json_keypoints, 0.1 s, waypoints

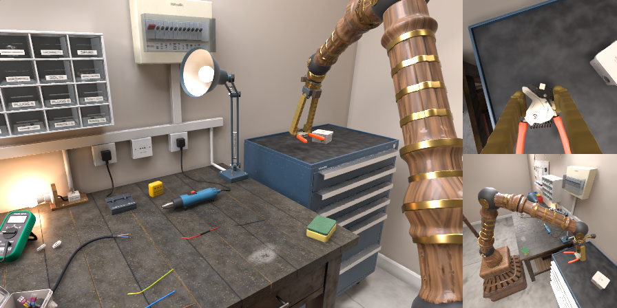R 872 -480 1053, 28 -4 -96, -17 -98 -1, 53. Camera -90 569 1401, 78 -53 -32, -56 -83 0
{"arm": {"points": [838.1, -474.4, 1168.3, 878.2, -443.8, 1053.4, 865.5, -515.7, 1053.1]}}

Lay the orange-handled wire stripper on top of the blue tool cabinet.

{"arm": {"points": [855.7, -508.3, 1113.1, 894.6, -491.1, 998.1, 884.6, -540.5, 998.3]}}
